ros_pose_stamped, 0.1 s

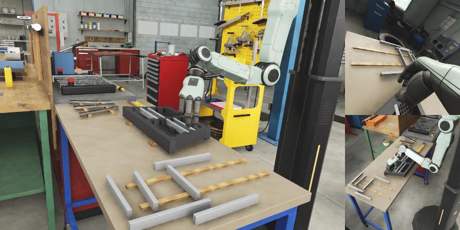R 478 244 109, 3 5 -100, 37 93 5, 23, tips 20 35 148, 31 77 150, 9 77 150, -13 48 80. Base. Camera 667 1161 398, -12 -95 -28, -99 11 5
pose: {position: {x: 0.4779, y: 0.2444, z: 0.1088}, orientation: {x: 0.188, y: 0.982, z: 0.026, w: 0.010}}
gripper: {position: 0.0235}
thumb: {thumb_x: 0.0197, thumb_y: 0.0349, thumb_z: 0.1482}
index: {index_x: 0.0311, index_y: 0.0775, index_z: 0.1496}
middle: {middle_x: 0.0085, middle_y: 0.0774, middle_z: 0.1497}
ring: {ring_x: -0.0133, ring_y: 0.0484, ring_z: 0.0797}
base: {forward: 0.0000, left: 0.0000, turn_left: 0.000}

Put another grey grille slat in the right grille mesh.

pose: {position: {x: 0.4782, y: 0.2649, z: 0.1077}, orientation: {x: 0.114, y: 0.993, z: 0.026, w: 0.008}}
gripper: {position: 0.0237}
thumb: {thumb_x: 0.0198, thumb_y: 0.0347, thumb_z: 0.1483}
middle: {middle_x: 0.0085, middle_y: 0.0775, middle_z: 0.1497}
ring: {ring_x: -0.0133, ring_y: 0.0488, ring_z: 0.0797}
